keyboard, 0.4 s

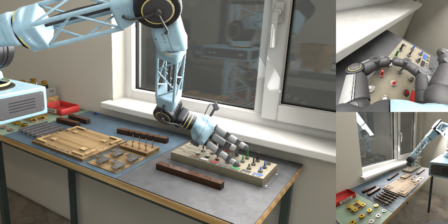R 252 449 1134, 88 45 -14, -8 -15 -99, 3, tips 0 -16 158, 30 116 162, 0 10 160, -30 117 163. Camera 509, 1 27 96, 100 -2 0

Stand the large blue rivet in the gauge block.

> a4 r25 w4 z12 thumb 0 -4 0 index 0 6 -4 middle 0 6 0 ring 0 6 -4
